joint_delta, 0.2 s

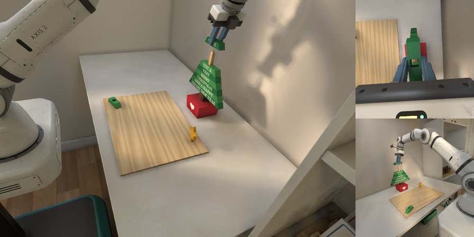R joints 1 46 47 20 88 88, 744 60 313, 0 34 -94, 100 -1 0, 25. Torso joints 481. Base. Camera 276 -553 529, 39 69 -61, 90 -43 9

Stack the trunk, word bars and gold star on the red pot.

R500500517500484494476 B500500500
